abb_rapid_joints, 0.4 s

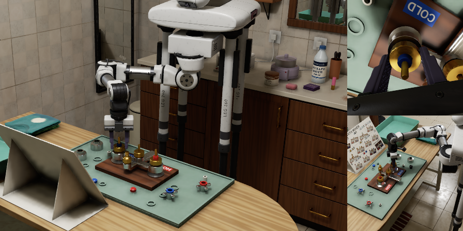R joints 77 91 -85 117 -87 93 -166, 650 -139 98, 0 0 -100, -43 90 0, 44. Torso joints 605. Base. Camera 2271 661 935, -88 -31 -36, -35 94 3
MoveAbsJ [77.4,91.3,-85.3,117.3,-86.6,93.4,-165.7], vmax, fine, tool0;
g_MoveTo 44.3;
Set_torso [605.1];
Set_base [0.0,0.0,0.0];

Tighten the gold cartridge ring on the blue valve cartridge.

MoveAbsJ [77.5,91.3,-85.4,117.3,-86.7,93.3,-154.2], vmax, fine, tool0;
g_MoveTo 31.9;
Set_base [0.1,0.0,0.0];
